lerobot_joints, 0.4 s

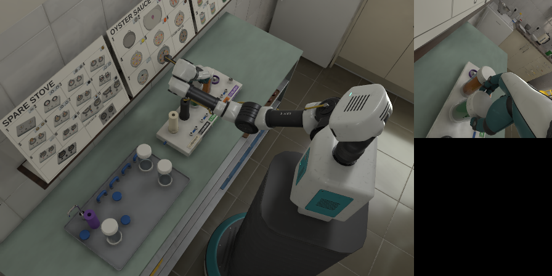R joints 45 10 57 -30 -110 96, 523 -424 186, 0 0 -100, -38 -92 0, 53, tips 16 13 125, 24 81 126, 6 81 125, -10 43 56, -22 42 51. Torso joints 452. Base. Camera 280 588 1485, 8 -51 -86, -96 -28 8
{"j1.pos": 44.7, "j2.pos": 10.0, "j3.pos": 57.0, "j4.pos": -30.4, "j5.pos": -109.8, "j6.pos": 96.1, "grip.pos": 55, "thumb_x.pos": 15.7, "thumb_y.pos": 13.2, "thumb_z.pos": 124.6, "index_x.pos": 23.9, "index_y.pos": 81.3, "index_z.pos": 125.5, "middle_x.pos": 6.0, "middle_y.pos": 81.5, "middle_z.pos": 125.3, "ring_x.pos": -9.8, "ring_y.pos": 43.0, "ring_z.pos": 55.7, "little_x.pos": -21.9, "little_y.pos": 42.1, "little_z.pos": 50.6, "t1.pos": 451.5, "forward.pos": 0.0, "left.pos": 0.0, "turn_left.pos": 0.0}

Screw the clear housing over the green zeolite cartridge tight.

{"j1.pos": 44.7, "j2.pos": 9.9, "j3.pos": 57.0, "j4.pos": -30.4, "j5.pos": -109.8, "j6.pos": 96.1, "grip.pos": 67, "thumb_x.pos": 15.7, "thumb_y.pos": 6.8, "thumb_z.pos": 124.7, "index_x.pos": 23.9, "index_y.pos": 85.9, "index_z.pos": 125.5, "middle_x.pos": 6.0, "middle_y.pos": 86.0, "middle_z.pos": 125.2, "ring_x.pos": -9.8, "ring_y.pos": 41.0, "ring_z.pos": 59.7, "little_x.pos": -21.5, "little_y.pos": 39.6, "little_z.pos": 54.7, "t1.pos": 451.5, "forward.pos": -0.1, "left.pos": -0.1, "turn_left.pos": 0.0}
